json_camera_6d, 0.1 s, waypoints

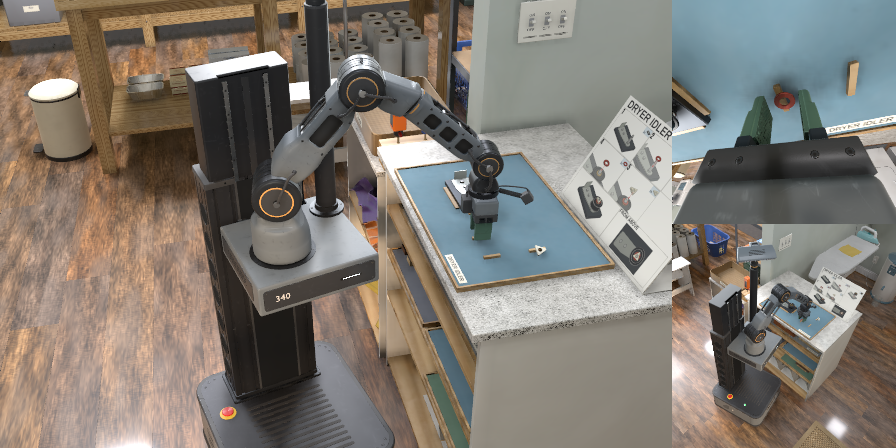R 342 13 1842, 4 83 55, 5 55 -83, 35. Base. Camera 1076, -4 -83 -55
{"arm": {"position": [0.342, 0.013, 1.842], "rotation": [0.998, -0.061, 0.014, 0.046, 0.549, -0.835], "gripper": 0.035}, "base": [0.000, 0.000, 0.000]}

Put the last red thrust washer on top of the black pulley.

{"arm": {"position": [0.343, 0.020, 1.847], "rotation": [0.997, -0.068, 0.023, 0.057, 0.551, -0.833], "gripper": 0.000}, "base": [0.000, 0.000, -0.001]}
